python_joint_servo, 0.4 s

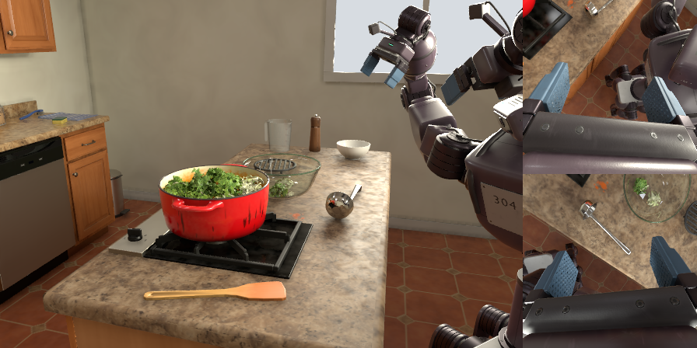R joints 115 147 -26 125 -52 111 19, 293 -433 1332, 47 -23 -86, 0 -97 26, 94. L joints 113 49 -20 108 -53 85 -1, 483 19 1347, -27 -76 -59, -96 28 7, 94. Torso joints 131. Camera 1195 527 1436, -45 -84 -30, -88 48 0
right.servo_j([2.008, 2.561, -0.458, 2.187, -0.915, 1.935, 0.332])
right.gripper.move(0.094)
left.servo_j([1.972, 0.851, -0.351, 1.886, -0.925, 1.490, -0.019])
left.gripper.move(0.094)
torso.move(0.131)

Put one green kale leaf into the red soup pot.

right.servo_j([2.008, 2.563, -0.490, 2.203, -0.945, 1.925, 0.366])
right.gripper.move(0.089)
left.servo_j([1.967, 0.849, -0.355, 1.885, -0.928, 1.492, -0.024])
